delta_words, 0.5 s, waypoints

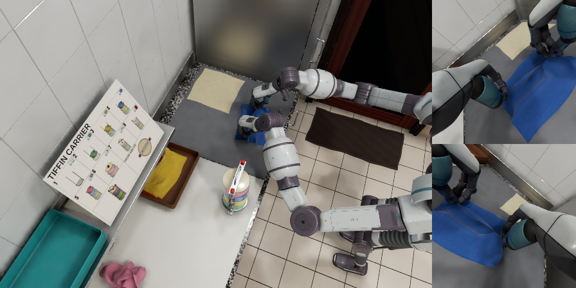R 232 1477 1113, 0 100 -1, -98 0 20, 0, tips 26 64 148, 29 79 153, 6 56 152. L 160 1479 944, 0 100 0, 83 0 -55, 0, tips 25 -56 150, 30 -73 153, 5 -59 154. Base. Camera 1519, 0 86 51, 100 0 0

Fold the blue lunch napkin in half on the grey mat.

R right 0 tipaway 0 open 28t496467505i500506502m500526502 L right 0 tipleft 1t499486494i500508497m501507496 B500500500
